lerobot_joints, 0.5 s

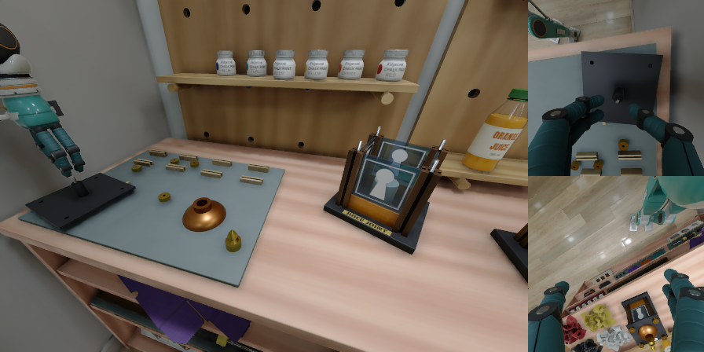R joints 112 108 -75 133 121 -97 -39, 269 -326 386, 0 0 -100, 0 100 0, 126, tips 0 -75 146, 12 74 147, -12 74 147. L joints 44 123 -100 99 -42 36 64, 127 647 106, 2 -7 -100, -32 95 -7, 32, tips 0 25 145, 12 -24 147, -12 -24 147. Torso joints 481. Base. Head 45 32. Camera 171 63 318, 60 60 -53, 71 -71 0
{"right_j1.pos": 111.9, "right_j2.pos": 108.2, "right_j3.pos": -75.4, "right_j4.pos": 132.9, "right_j5.pos": 121.4, "right_j6.pos": -97.4, "right_j7.pos": -39.2, "right_grip.pos": 100, "right_thumb_x.pos": 0.0, "right_thumb_y.pos": -74.9, "right_thumb_z.pos": 145.6, "right_index_x.pos": 11.5, "right_index_y.pos": 73.6, "right_index_z.pos": 146.7, "right_middle_x.pos": -11.5, "right_middle_y.pos": 73.6, "right_middle_z.pos": 146.7, "left_j1.pos": 43.7, "left_j2.pos": 123.0, "left_j3.pos": -100.2, "left_j4.pos": 99.4, "left_j5.pos": -42.2, "left_j6.pos": 35.7, "left_j7.pos": 64.1, "left_grip.pos": 25, "left_thumb_x.pos": 0.0, "left_thumb_y.pos": 25.1, "left_thumb_z.pos": 145.3, "left_index_x.pos": 11.5, "left_index_y.pos": -24.0, "left_index_z.pos": 146.9, "left_middle_x.pos": -11.5, "left_middle_y.pos": -24.2, "left_middle_z.pos": 146.8, "t1.pos": 480.9, "forward.pos": 0.0, "left.pos": 0.0, "turn_left.pos": 0.0, "pan.pos": 45.0, "tilt.pos": 32.0}

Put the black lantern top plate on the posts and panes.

{"right_j1.pos": 111.9, "right_j2.pos": 108.1, "right_j3.pos": -75.4, "right_j4.pos": 132.9, "right_j5.pos": 121.4, "right_j6.pos": -97.4, "right_j7.pos": -39.2, "right_grip.pos": 100, "right_thumb_x.pos": 0.0, "right_thumb_y.pos": -74.9, "right_thumb_z.pos": 145.6, "right_index_x.pos": 11.5, "right_index_y.pos": 73.6, "right_index_z.pos": 146.8, "right_middle_x.pos": -11.5, "right_middle_y.pos": 73.6, "right_middle_z.pos": 146.8, "left_j1.pos": 43.5, "left_j2.pos": 122.1, "left_j3.pos": -101.0, "left_j4.pos": 98.8, "left_j5.pos": -41.5, "left_j6.pos": 34.7, "left_j7.pos": 63.7, "left_grip.pos": 25, "left_thumb_x.pos": 0.0, "left_thumb_y.pos": 25.2, "left_thumb_z.pos": 145.3, "left_index_x.pos": 11.5, "left_index_y.pos": -24.1, "left_index_z.pos": 146.8, "left_middle_x.pos": -11.5, "left_middle_y.pos": -24.6, "left_middle_z.pos": 146.8, "t1.pos": 480.9, "forward.pos": 0.0, "left.pos": 0.0, "turn_left.pos": 0.0, "pan.pos": 44.8, "tilt.pos": 32.0}
